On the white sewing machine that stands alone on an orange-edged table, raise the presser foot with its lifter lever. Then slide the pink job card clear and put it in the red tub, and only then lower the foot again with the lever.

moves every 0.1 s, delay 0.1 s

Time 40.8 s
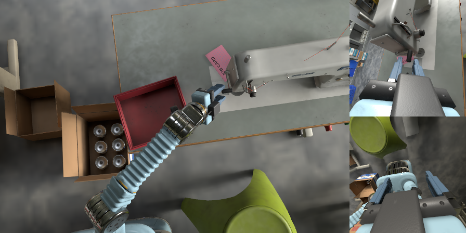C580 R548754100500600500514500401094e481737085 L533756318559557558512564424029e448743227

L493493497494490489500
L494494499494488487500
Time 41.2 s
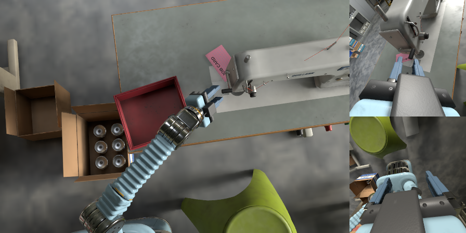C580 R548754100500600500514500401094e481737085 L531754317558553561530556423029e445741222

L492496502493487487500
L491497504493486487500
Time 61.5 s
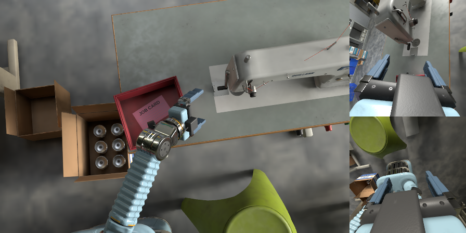C580 R548754100500600500514500401094e482737085 L517753306558558557510564424094e452735201

hold
hold
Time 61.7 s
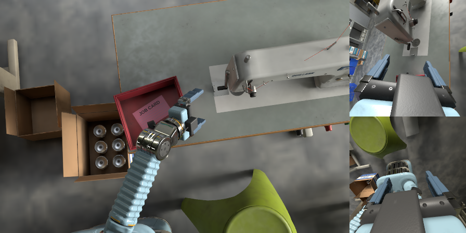C580 R548754100500600500514500401094e482737085 L517753306558558557510564424094e452735201

hold
hold
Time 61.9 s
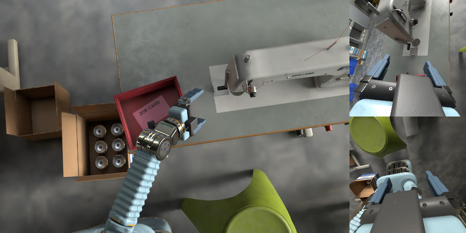C580 R548754100500600500514500401094e482737085 L517753306558558557510564424094e452735201

hold
hold
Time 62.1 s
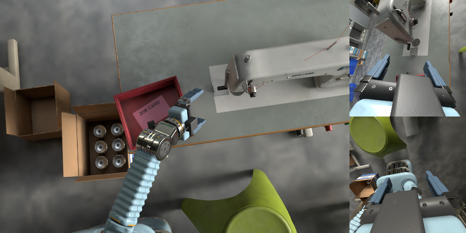C580 R548754100500600500514500401094e482737085 L517753306558558557510564424094e452735201

done
